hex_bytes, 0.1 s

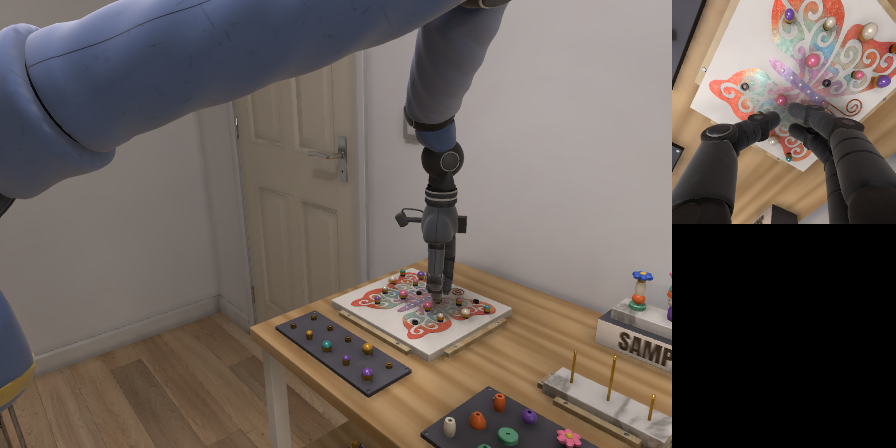R 189 441 892, 0 100 1, 32 -1 95, 9, tips 0 -16 176, 15 13 177, -15 17 178. Camera 512, -1 32 95, 100 4 0

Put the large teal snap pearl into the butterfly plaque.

8C67377FF800800800DBC8007F3803800800800800800800
